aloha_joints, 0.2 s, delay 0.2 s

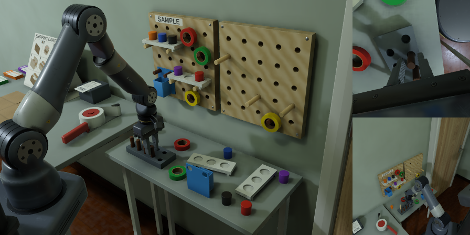R joints 32 51 92 0 37 -90, 435 -233 57, 0 0 -100, -85 52 0, 29. Torso joints 501. Camera -618 -588 793, 85 20 -48, 19 -98 -8
[0.556, 0.890, 1.611, -0.006, 0.639, -1.571, 0.26, 0.501]

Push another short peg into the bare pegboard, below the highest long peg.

[0.559, 0.896, 1.615, 0.004, 0.623, -1.582, 0.00, 0.501]
